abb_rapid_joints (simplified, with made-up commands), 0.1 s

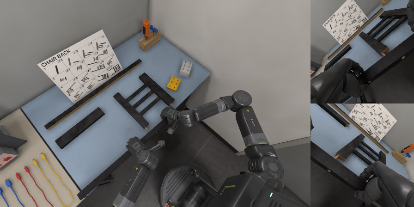R joints 93 45 -90 113 50 -75 73, 535 -155 46, 0 0 -100, 100 0 0, 26, tips 15 16 125, 22 57 126, 5 57 125, -13 56 122, -27 55 109. L joints 97 34 -95 109 49 -73 77, 539 80 43, 3 -1 -100, -100 9 -3, 25, tips 14 -26 124, 21 -66 125, 3 -66 125, -13 -66 122, -28 -64 109. Torso joints 200. Base. Camera 406 152 930, 26 -35 -90, -71 -70 7
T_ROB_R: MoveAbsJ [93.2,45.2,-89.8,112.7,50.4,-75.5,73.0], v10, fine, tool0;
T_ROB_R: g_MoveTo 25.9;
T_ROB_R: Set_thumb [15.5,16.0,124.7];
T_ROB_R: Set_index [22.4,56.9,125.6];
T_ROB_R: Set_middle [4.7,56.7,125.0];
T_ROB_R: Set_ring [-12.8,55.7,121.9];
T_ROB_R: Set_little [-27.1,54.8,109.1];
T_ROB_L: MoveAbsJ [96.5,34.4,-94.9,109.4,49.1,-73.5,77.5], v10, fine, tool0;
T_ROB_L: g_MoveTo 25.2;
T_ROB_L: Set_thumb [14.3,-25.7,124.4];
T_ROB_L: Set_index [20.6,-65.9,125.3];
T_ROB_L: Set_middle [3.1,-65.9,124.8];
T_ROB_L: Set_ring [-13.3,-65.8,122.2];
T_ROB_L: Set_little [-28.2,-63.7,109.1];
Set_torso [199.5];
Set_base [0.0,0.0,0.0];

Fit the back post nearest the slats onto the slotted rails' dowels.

T_ROB_R: MoveAbsJ [93.2,45.1,-89.8,112.8,50.2,-75.6,73.3], v10, fine, tool0;
T_ROB_R: g_MoveTo 11.2;
T_ROB_R: Set_thumb [18.0,55.3,112.5];
T_ROB_R: Set_index [19.8,37.8,117.3];
T_ROB_R: Set_middle [4.9,47.6,120.9];
T_ROB_R: Set_ring [-12.0,49.5,119.3];
T_ROB_R: Set_little [-25.1,53.8,109.1];
T_ROB_L: MoveAbsJ [96.6,34.4,-94.7,109.4,49.3,-73.6,77.5], v30, fine, tool0;
T_ROB_L: g_MoveTo 9.7;
T_ROB_L: Set_thumb [17.9,-67.7,105.4];
T_ROB_L: Set_index [20.0,-41.9,116.1];
T_ROB_L: Set_middle [4.0,-54.1,119.9];
T_ROB_L: Set_ring [-13.1,-59.2,120.3];
T_ROB_L: Set_little [-28.3,-61.9,108.9];
